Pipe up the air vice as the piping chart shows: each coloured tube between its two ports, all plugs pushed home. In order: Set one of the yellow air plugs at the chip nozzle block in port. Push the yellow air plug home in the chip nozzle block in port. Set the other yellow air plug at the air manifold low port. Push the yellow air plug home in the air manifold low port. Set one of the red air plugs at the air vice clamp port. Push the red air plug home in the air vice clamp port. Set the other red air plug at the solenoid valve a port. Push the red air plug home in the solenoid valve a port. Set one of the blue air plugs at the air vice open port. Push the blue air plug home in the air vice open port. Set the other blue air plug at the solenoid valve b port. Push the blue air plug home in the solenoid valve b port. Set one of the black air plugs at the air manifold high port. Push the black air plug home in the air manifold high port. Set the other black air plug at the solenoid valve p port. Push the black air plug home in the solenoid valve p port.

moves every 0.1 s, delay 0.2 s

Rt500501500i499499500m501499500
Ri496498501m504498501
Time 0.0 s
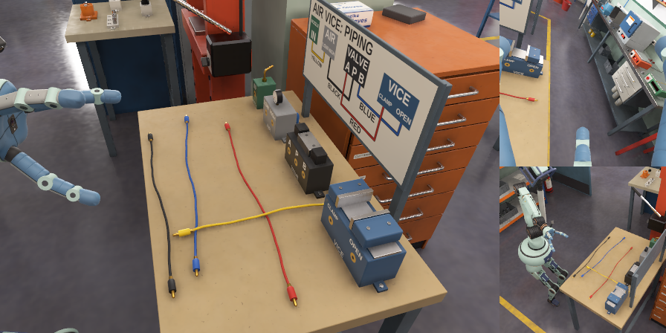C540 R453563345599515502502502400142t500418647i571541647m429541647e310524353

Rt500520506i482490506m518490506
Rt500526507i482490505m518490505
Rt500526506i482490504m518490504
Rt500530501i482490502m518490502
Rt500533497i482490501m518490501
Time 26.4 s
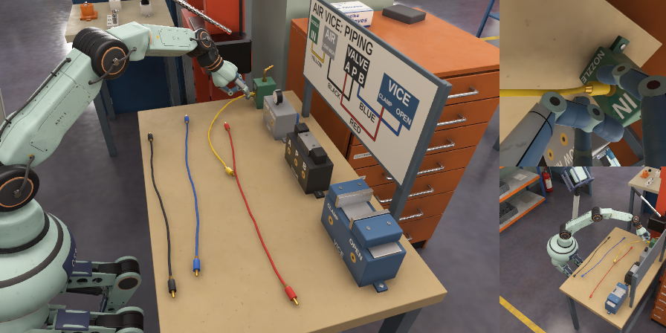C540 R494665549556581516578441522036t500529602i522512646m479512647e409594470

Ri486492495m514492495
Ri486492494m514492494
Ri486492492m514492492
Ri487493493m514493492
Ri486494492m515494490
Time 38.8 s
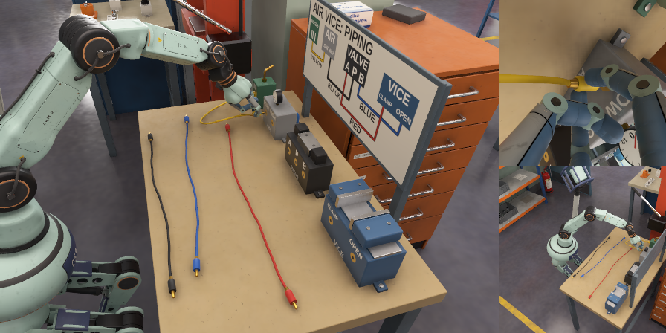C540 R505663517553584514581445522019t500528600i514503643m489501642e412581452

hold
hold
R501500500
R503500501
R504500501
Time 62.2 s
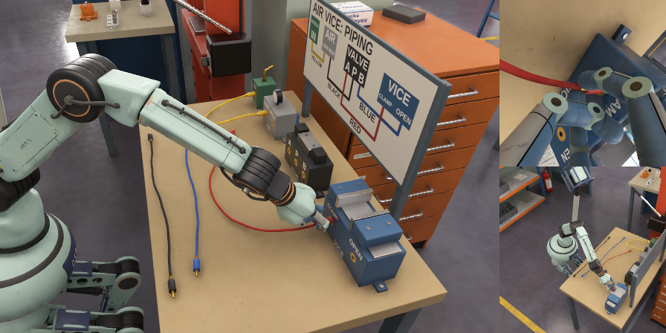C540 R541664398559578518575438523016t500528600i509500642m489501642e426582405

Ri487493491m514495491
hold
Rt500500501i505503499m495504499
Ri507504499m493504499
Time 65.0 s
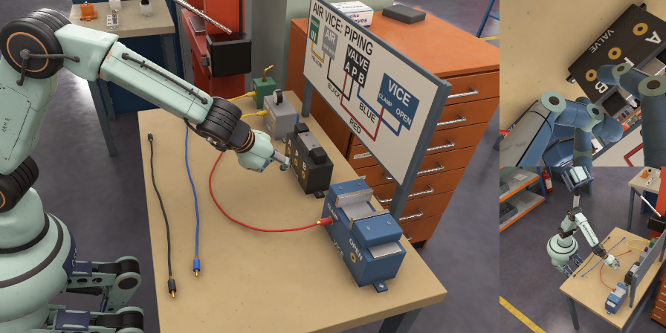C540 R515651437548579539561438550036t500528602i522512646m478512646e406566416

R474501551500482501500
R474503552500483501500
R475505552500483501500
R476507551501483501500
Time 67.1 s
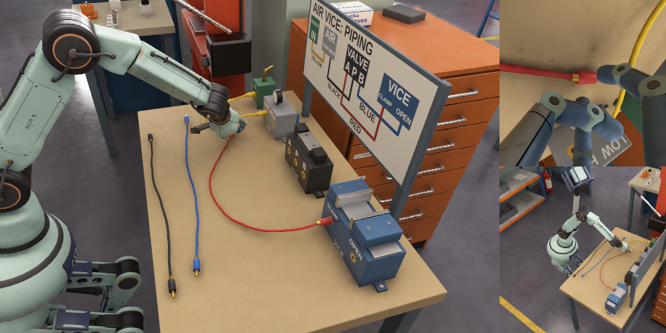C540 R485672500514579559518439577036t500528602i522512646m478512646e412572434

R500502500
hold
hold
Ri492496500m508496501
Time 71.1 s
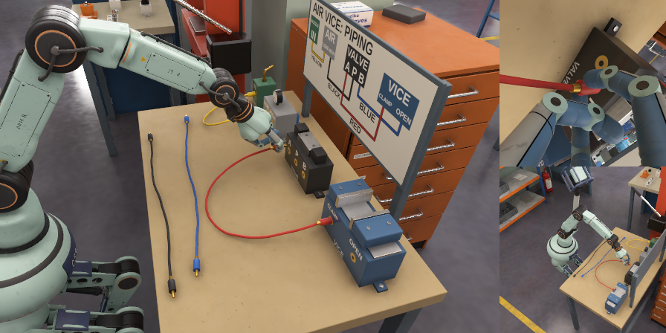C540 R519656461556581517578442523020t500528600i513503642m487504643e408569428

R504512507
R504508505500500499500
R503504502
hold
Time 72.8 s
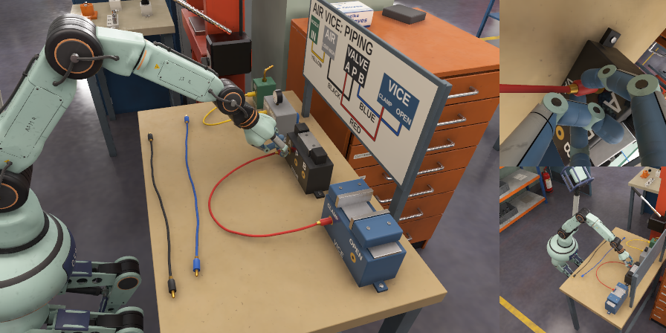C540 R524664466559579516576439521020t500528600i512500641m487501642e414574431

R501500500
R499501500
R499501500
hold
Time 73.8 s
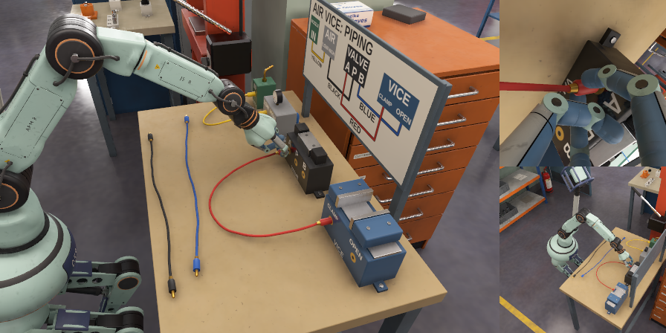C540 R523664466559579516576439521021t500528600i513500641m486502642e414574431

Rt500500501i508508503m493507503
Rt500500502i504506505m497505504
Rt500500502i498504503m502503503
Rt500500502i497502503m502502503
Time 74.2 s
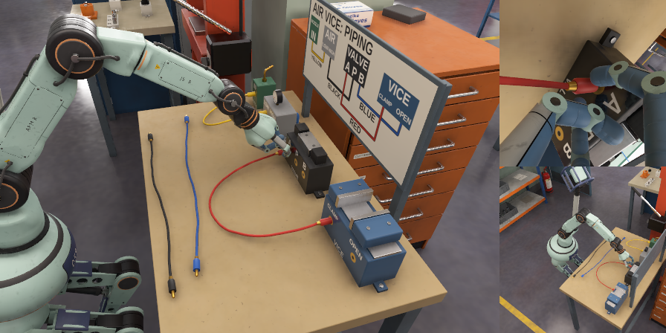C540 R524664466559579516576439521031t500528599i520505639m479507640e414574431

Ri499501503
hold
Rm500500501
hold
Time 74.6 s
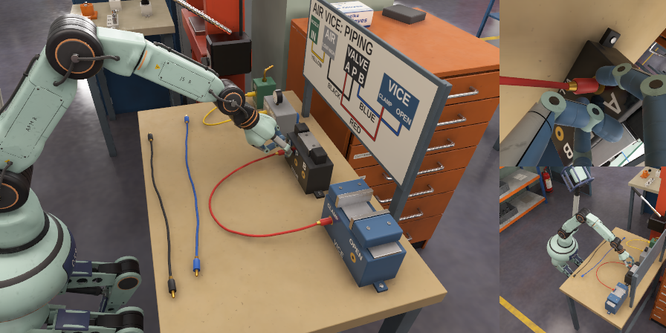C540 R524664466559579516576439521036t500528602i522512646m478512646e414574431

Ri499500500
R499500500
R495501499
R491502498
R489501498
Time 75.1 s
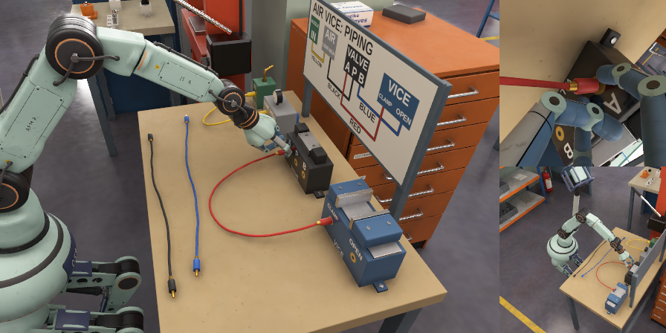C540 R523664466559579516576439521036t500528602i521512647m478512646e414573431

R489502498
hold
hold
R500500500
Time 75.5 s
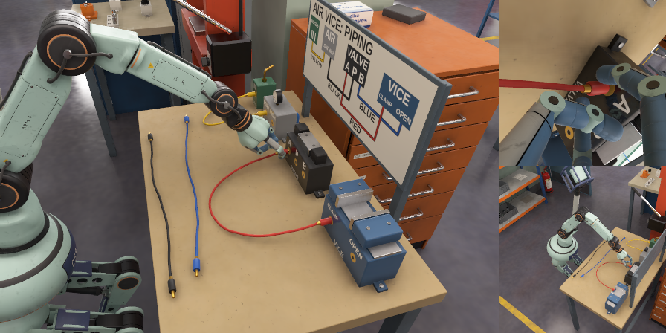C540 R519665465559579516576439521036t500528602i521512647m478512646e411571430

hold
Ri492496500m508496500
Ri486492494m513493495
Ri486492494m514493495
Ri486492492m514492493
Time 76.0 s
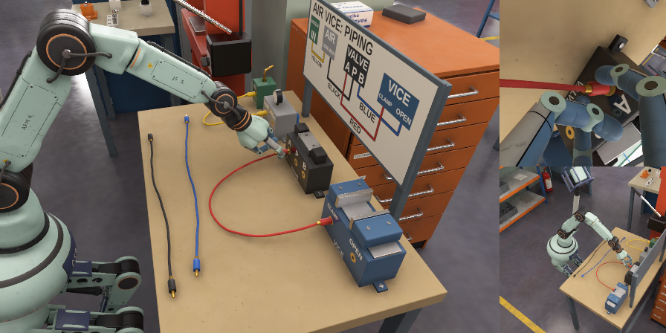C540 R519665465559579516576439521031t500528602i518510647m481510646e411571430

Ri488494494m513493494
Ri487495493m512495493
Ri485496492
Ri484497491
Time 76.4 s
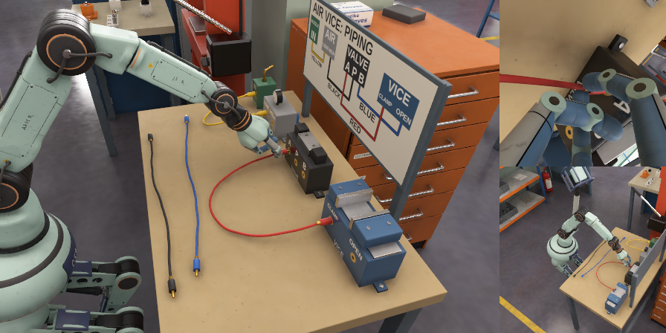C540 R519665465559579516576439521016t500528602i509503642m489504643e411571430

Ri485497491
Rt500500498m513497494
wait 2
R503498501
R508497502
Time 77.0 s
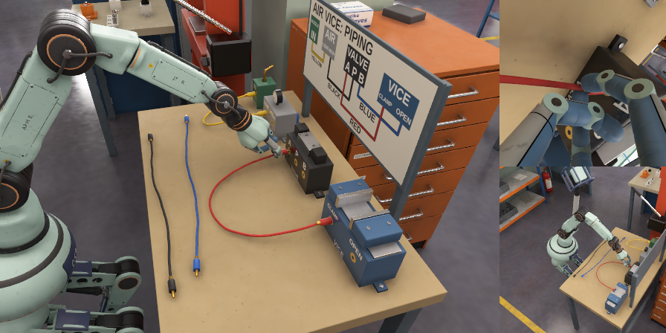C540 R519665465559579516576439521016t500528601i508502642m489503643e411571430

R511497503
R513498503
R515499504t500500502i486504494m513504496
R516499504i487507496m512507498
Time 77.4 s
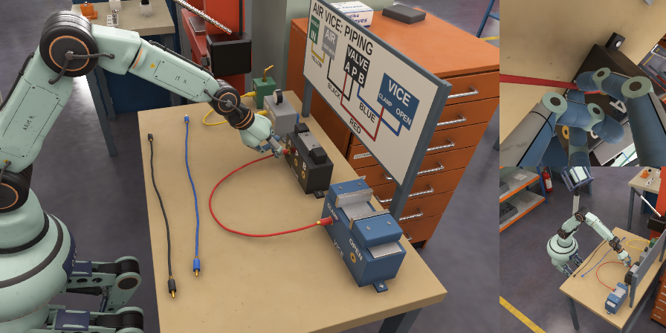C540 R521664466559579516577439521016t500528600i508496640m489497642e412572431

R515499504i486508495m513508497
R514500504t500500498
hold
R508501502
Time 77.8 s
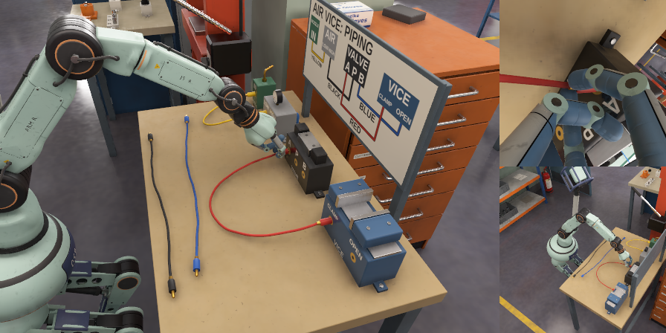C540 R523664467558580516577440521021t500528602i508489636m489490639e415574431

R501501500
R494502498
R490503497
R490503496t500500502
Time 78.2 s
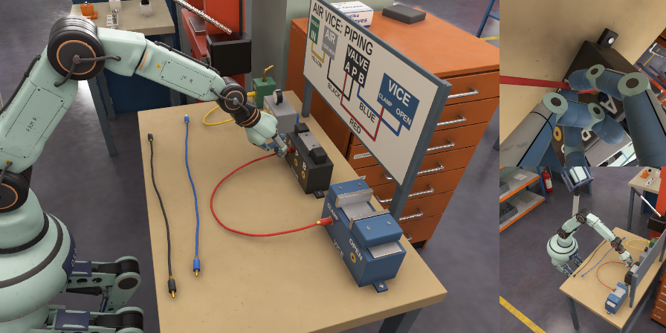C540 R524664467559580516577439521020t500528600i508491637m489492639e414574431

R493502497i485499491m514499493
Ri484495489m514495492
hold
Rt500500498
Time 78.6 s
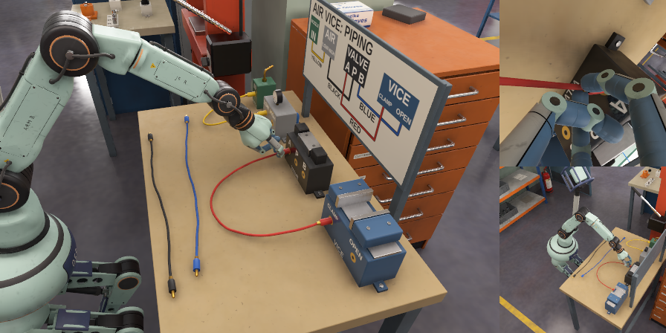C540 R520665466559579516576439521016t500528601i508502641m489503643e412572430

Ri505503500m495503499
Ri507504499m493504499
Ri507504499m493504499
Ri507504499m493504499
Rt500500501i511507504m492506502
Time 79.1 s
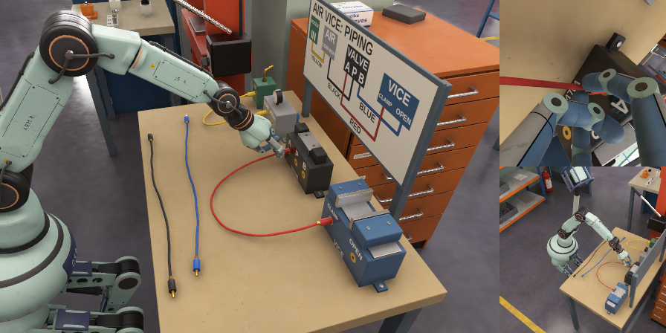C540 R520665466559579516576439521018t500528600i509503641m488504643e412572430

Ri507506505m495505503
Rt500500502i503504504m498504504
Ri501502503
Ri500501502
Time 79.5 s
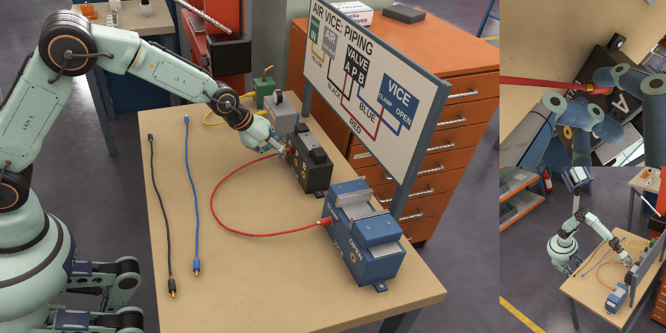C540 R520665465559579516576439521035t500528601i521510643m478511643e412572430

Rm501500501
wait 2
R495491495500501500500
R488481488500504500500
R479477476500512500500
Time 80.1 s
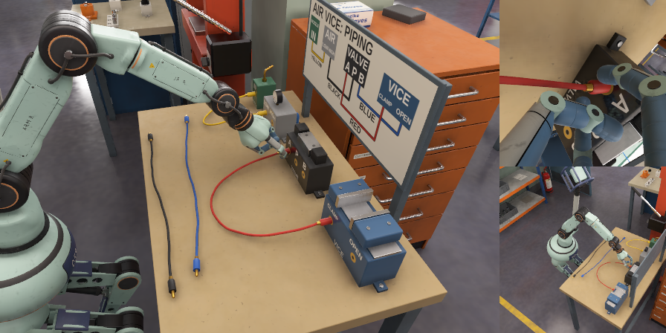C540 R520665465559579516576439521036t500528602i522513646m478512647e412572430

R473479465500520500500
R470483458500525500500
R470487455499527499500
R472491456499528499500
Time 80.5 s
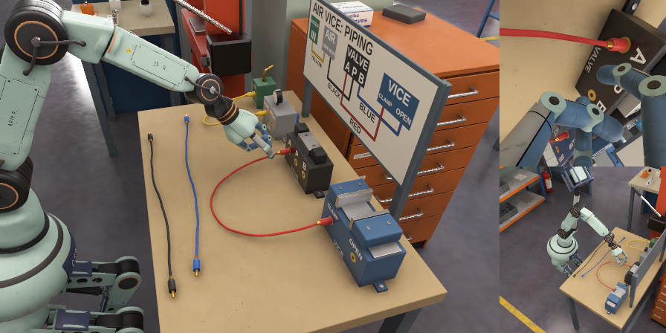C540 R510655453562579503579438503036t500528602i522513646m479512647e401564427

R472493456499529500500
R474496458499529500500
R475499458499529500500
R476500458499529500500
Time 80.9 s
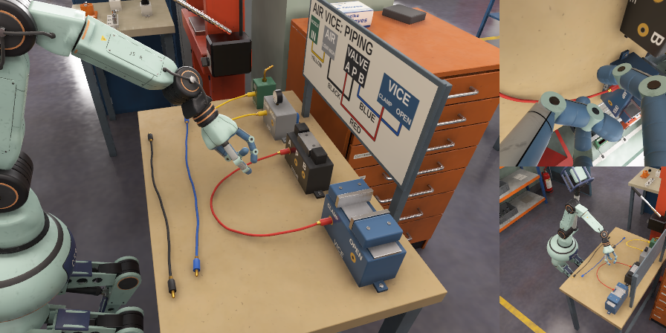C540 R497651432558578478573438471036t500528602i522513646m479512647e390558423

R476501457499529500500
R476504456499529500500
R476506456499529501500
R477509454498529501500
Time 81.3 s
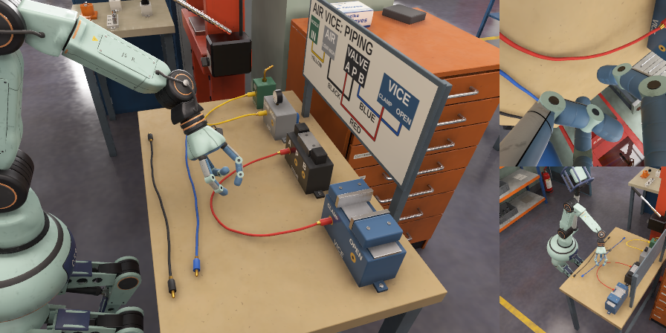C540 R487651415547578458556437446036t500528602i522513646m479512647e387557421

R478513453498528500500
R479518455499526500500
R482522460499523501500
R489523473499517501500
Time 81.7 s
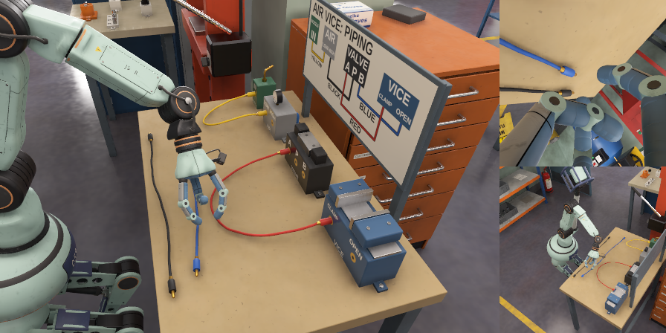C540 R477655395525577442530437429036t500528602i522513646m479512647e390558420

R495520485499511500500
R498512493500506500500
R499504498500502500500
R500500500
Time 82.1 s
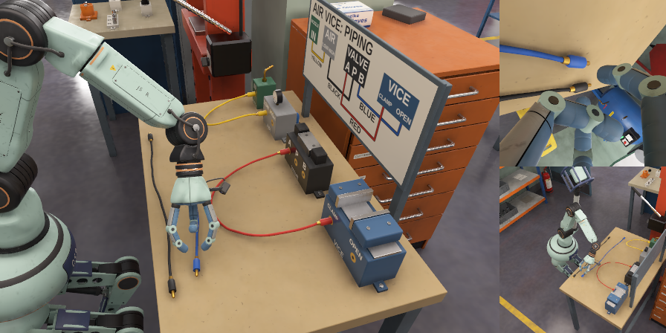C540 R471665382508577437510436424036t500528602i522513646m479512647e398561419

hold
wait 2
R501507498
R502515496
R503519495
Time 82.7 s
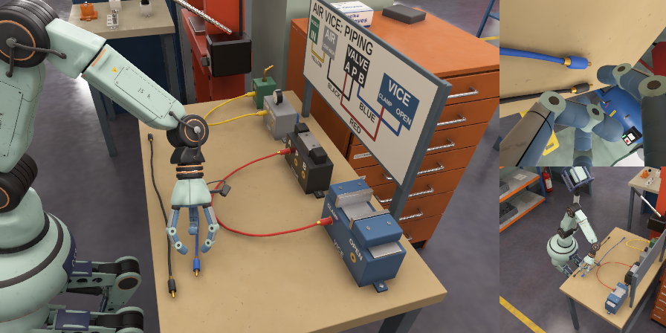C540 R471665382507577437509436423036t500528602i522513646m479512647e399562419

R502519497
R500516498
R500511500
hold
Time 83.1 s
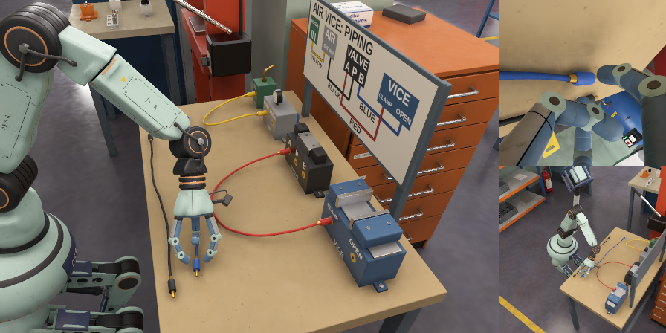C540 R472672380507577437509436424036t500528602i522513646m479512647e404565419

R500501500
hold
hold
Ri493496501m509495500
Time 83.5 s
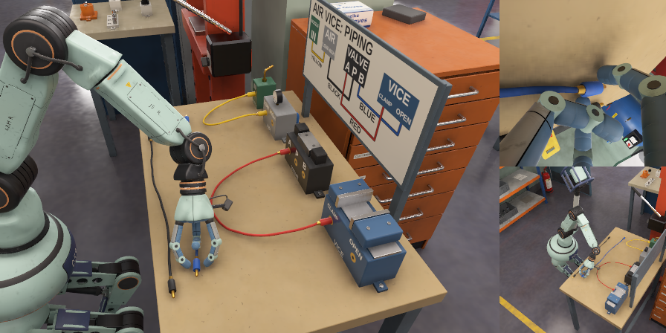C540 R472676380507577437509436424036t500528602i522513646m479512647e406566419

Ri487492495m514492495
Ri486492494m514492494
Ri485492492m514491492
Ri485493491m515492491
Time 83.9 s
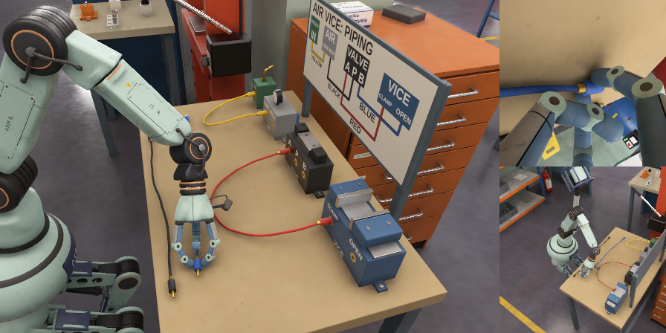C540 R472676380507577437509436423024t500528602i515508645m487508645e406566419

Ri484494491m516494491
Ri484496491
Ri485497492
Rt500500499
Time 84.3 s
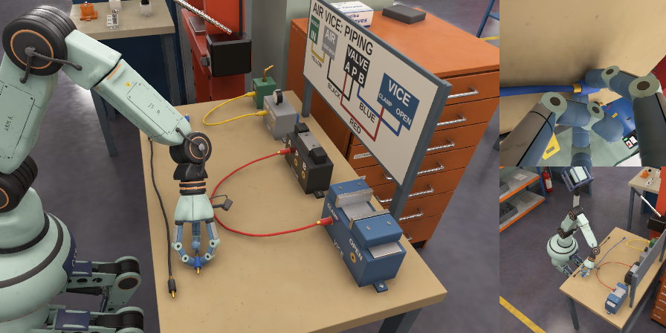C540 R472675380507577437509436424021t500528602i513504643m487504644e406566419

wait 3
R503490499501497500500
R508479498502493500500
R516474495503486501500
R526474493505479501500
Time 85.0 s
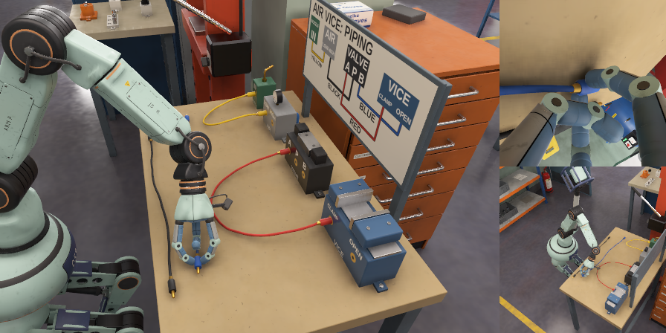C540 R472674380508577437510437423021t500528601i513504643m487503643e404565419

R533477491505476502500
R535481490505474502500
R536486490504473502500
R536488490503472502500
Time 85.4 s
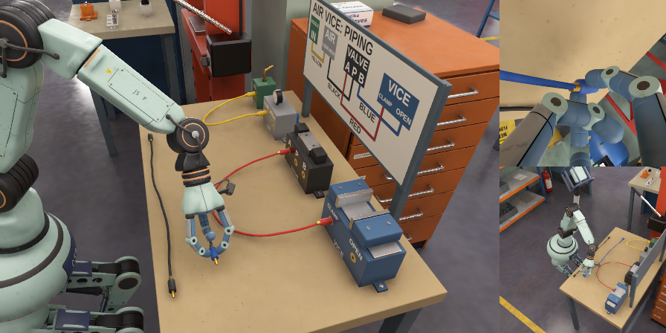C540 R481664378521581445529441425020t500528601i513504643m487501643e398561417

R537491489503472502500
R537493489502472501500
R538494490501471500500
R538495491500471499500
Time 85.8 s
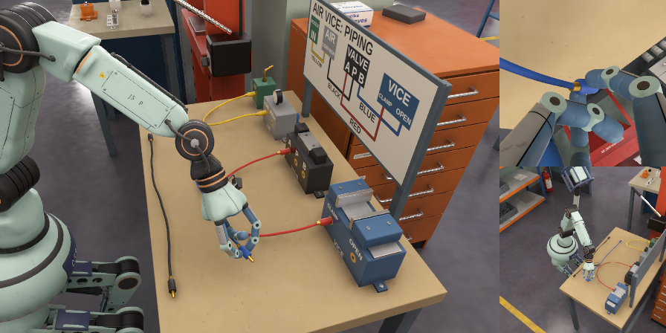C540 R498658374537584462560446440020t500528601i513504643m488501643e401563413

R538497491500472498500
R539499491500472497500
R542500492500472496500
R543501493500473495500
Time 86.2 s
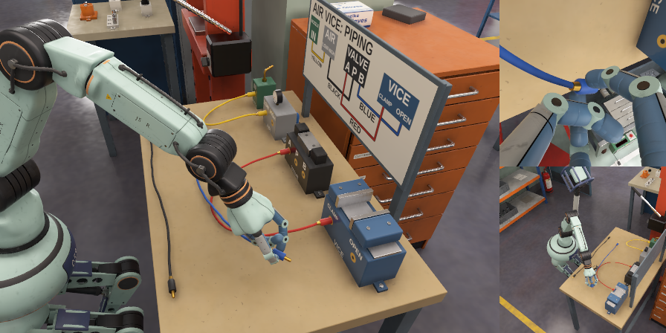C540 R515655370549585481579447470020t500528601i513504643m488501643e410568406

R542502495501475495500
R540504497501477495500
R532505500501482496500
R522505502501488497500
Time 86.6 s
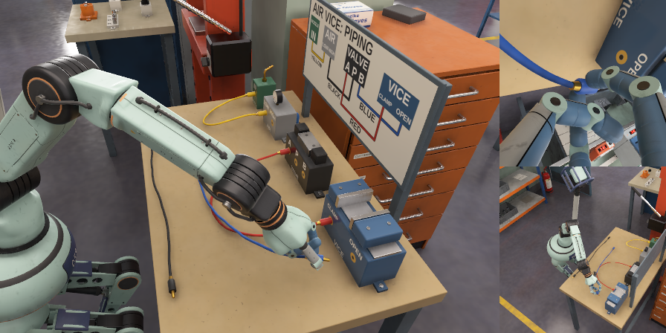C540 R536655366558581505581442507020t500528601i513504643m488500643e422580396

R511503502501493498500
hold
hold
hold
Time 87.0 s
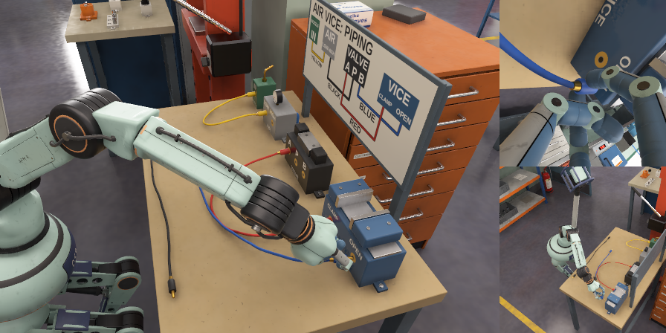C540 R546656367559579517576439522020t500528601i513504643m488500643e430592390

hold
hold
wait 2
R501506502500498499500
R501512505501495498500
